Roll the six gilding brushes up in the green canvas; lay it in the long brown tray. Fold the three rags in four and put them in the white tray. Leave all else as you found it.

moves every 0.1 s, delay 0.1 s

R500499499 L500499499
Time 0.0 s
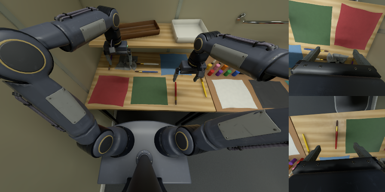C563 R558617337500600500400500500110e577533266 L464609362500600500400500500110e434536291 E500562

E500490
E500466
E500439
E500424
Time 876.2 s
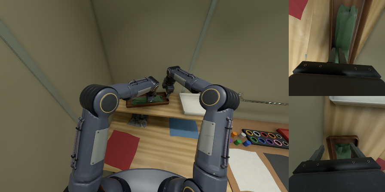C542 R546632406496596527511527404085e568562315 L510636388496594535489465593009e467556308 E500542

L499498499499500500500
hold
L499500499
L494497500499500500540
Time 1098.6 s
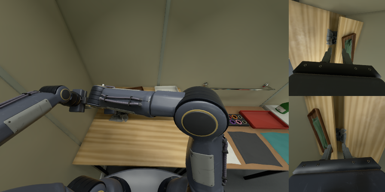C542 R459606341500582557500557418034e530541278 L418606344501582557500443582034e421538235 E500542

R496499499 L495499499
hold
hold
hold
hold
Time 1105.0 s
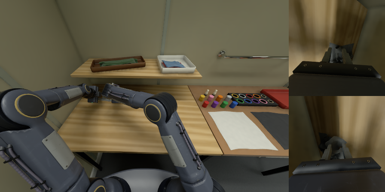C542 R454629391500577564500564423034e513565306 L415629392500577564500436577034e424546288 E500542

R500507505 L501506504
R501506502 L501506502
R501505500 L501505501
R501504500 L501503500
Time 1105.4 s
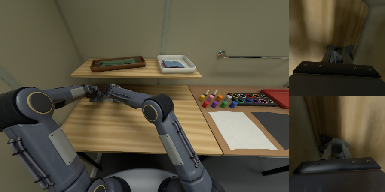C542 R453632393500577564500564423034e512567307 L414633395500577564500436577034e424547290 E500542

L501501499
R501501499
L501501499
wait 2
R502502494499500500500 L501501494499500500500
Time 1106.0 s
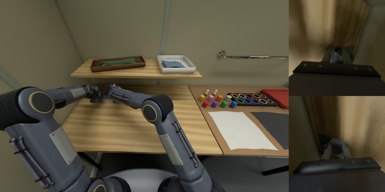C542 R453633393500576564500564424033e512567308 L414633395500576565500435576033e424547291 E500542

R503502488497500500500 L501502489497500500500
R505502480494500500500 L502502481495500500500
R508503475492499500500 L503503476493499500500
R511503472491497500500 L504503473491499500500
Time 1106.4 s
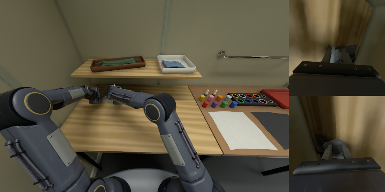C542 R455633386499581559500559419033e515564306 L415633388500580560499440580033e425545287 E500542

R514504471490494499500 L505503472490498500500
R515504471489493499500 L506503471489498500500
R517504471489492499500 L508504470489498500500
R517504472490492499500 L509504471490498500500
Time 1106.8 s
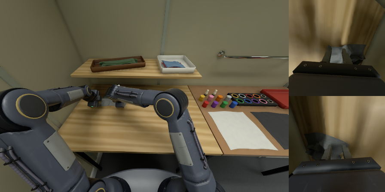C542 R461634375495588547509547412033e525558305 L417634377499588548497452588033e428542283 E500542

R518504472491492499500 L510503471491497500500
R518504472492491498500 L510503471491497499500
R519504472493491498500 L510503472492498499500
R518504472494493498500 L510503472493499500500
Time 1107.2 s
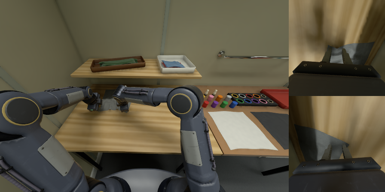C542 R468635364491593536521537410033e535553304 L421635366498593537494463593033e429540277 E500542

R518504472495494499500 L510503471495499500500
R517503473496494499500 L510503473496499500500
R517503475497495499500 L509503475496499500500
R514503480497496499500 L507502479497499500500
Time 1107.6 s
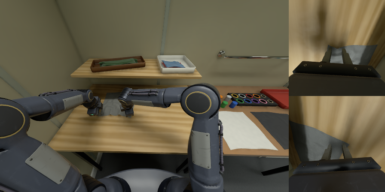C542 R474635354490595531529532410033e543549300 L425635356497595532493468595033e428538271 E500542

R511503483498496499500 L506502482498499499500
R508503488498497499500 L505502487
R506503491 L503502491499499500500
L502502495
